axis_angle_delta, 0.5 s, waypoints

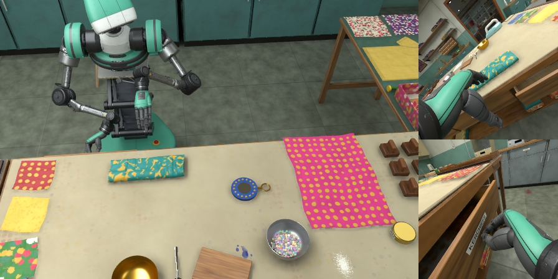R 581 -134 746, 77 0 -64, 1 -100 0, 0, tips 20 44 122, 21 52 126, 5 61 127, -12 49 122, -27 85 110. L 547 125 959, 25 0 -97, -97 0 -25, 96, tips 15 12 123, 21 -106 124, 5 -107 125, -13 -107 121, -28 -104 102. Base. Camera 1850 300 2270, -66 8 -75, 10 100 1

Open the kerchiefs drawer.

right position: -5.6 -0.1 -0.5; rotation: -0.13 0.89 -0.44 0.8; thumb: 0.0 2.8 -1.6; index: -0.1 -1.9 -1.0; middle: 0.0 -1.3 -0.6; ring: 0.0 0.1 0.0; little: 0.0 0.1 0.0
left position: 0.0 0.0 0.0; thumb: 0.0 0.0 0.0; index: 0.0 0.0 0.0; middle: 0.0 0.0 0.1; ring: 0.1 0.0 0.0; little: 0.0 0.0 0.0
base: 0.0 0.0 0.0
